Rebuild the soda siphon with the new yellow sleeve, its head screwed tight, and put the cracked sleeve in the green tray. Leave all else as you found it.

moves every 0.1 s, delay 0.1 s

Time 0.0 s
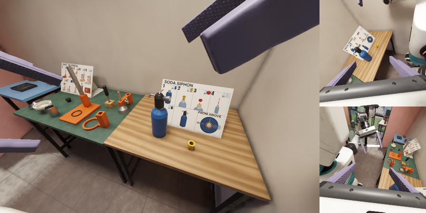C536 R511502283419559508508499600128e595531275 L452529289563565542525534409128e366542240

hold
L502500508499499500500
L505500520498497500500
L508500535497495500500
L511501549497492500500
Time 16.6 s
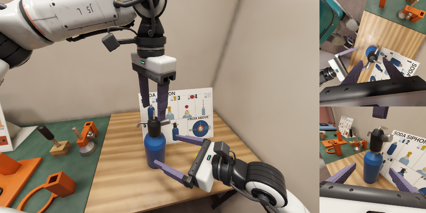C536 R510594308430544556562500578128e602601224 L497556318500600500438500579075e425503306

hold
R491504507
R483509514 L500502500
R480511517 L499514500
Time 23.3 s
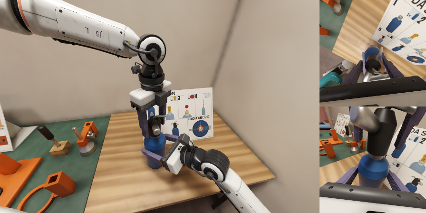C536 R493603322429544556562500578094e586606234 L497576318500600499566501575076e428489297

L500458500
L500461500500504501500
L501476500500524501500
L500493500500546500500
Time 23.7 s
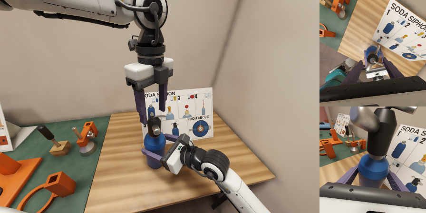C536 R493603322429544556562500578094e586606234 L497558318500600500571500571076e427485293

L500501501500556500500e495513511
L500501501500558500500
L500500500500558500500
L500500501500557499500
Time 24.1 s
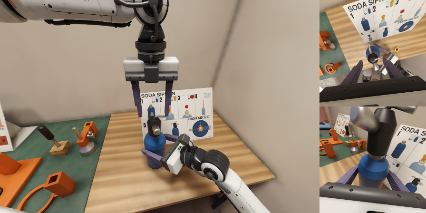C536 R493603322429544556562500578094e586606234 L497558318499600500599501483076e425492299

L500500500499557499500e498512508
L500501500499557500500
L501500500500557500500
L500500500500558500500
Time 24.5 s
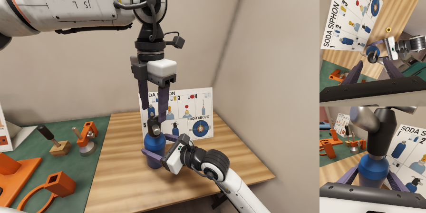C536 R493603322429544556562500578094e586606234 L497558318500600499559500420076e424496302

L500501500500558500500e500512507
L500501501500557500500
L500500500500557500500
L500500500499557500500e500511506
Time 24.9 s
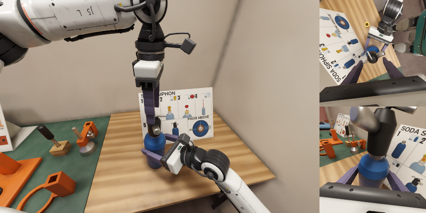C536 R493603322429544556562500578094e586606234 L497558318500600500476500403076e424502305

L500500500499557500500
L500500501500558500500
L501501500500558500500e501510505
L501501500500557500500
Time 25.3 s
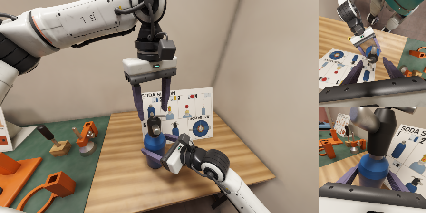C536 R493603322429544556562500578094e586606234 L497558318500600500410500457076e425507308

L500500500499557500500e501501501
L500503500499553500500
L500518500500533500500e497508503
L500536500500512500500e494514504
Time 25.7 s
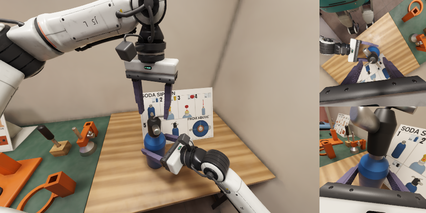C536 R493603322429544556562500578094e586606234 L497559318500600499406500535076e425510309

L500543500
L500540500500500500460
L500524500500499500460
L500507500500499500460
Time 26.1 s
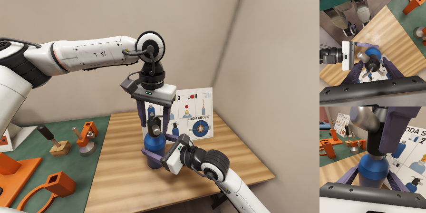C536 R493603322429544556562500578094e586606234 L497577318500600499408500539076e423518311

L500500500
hold
L500500500500500500460
L500500500500500500490
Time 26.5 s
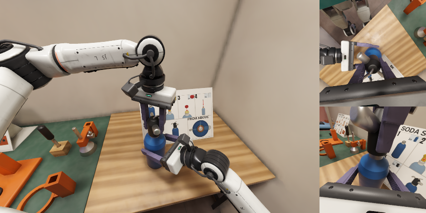C536 R493603322429544556562500578094e586606234 L497577318500600499408500539049e423518312

L500500500500500500490
L500500501500496500490
L500500501500476500500
L500500501501455500500
L499500501501446500500e499489496
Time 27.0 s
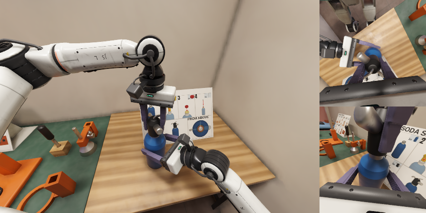C536 R493603322429544556562500578094e586606234 L497577318500600499401500514049e423517311

L499500501500444501500
L499500501500444501500
L499500501500444501500e500489496
L499500500500444501500
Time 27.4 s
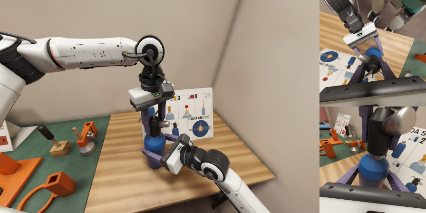C536 R493603322429544556562500578094e586606234 L497577318501600499424500435049e423514310

L499500500500444501500
L499500500500444501500
L499500500500444501500e502487495
L498500500499444501500
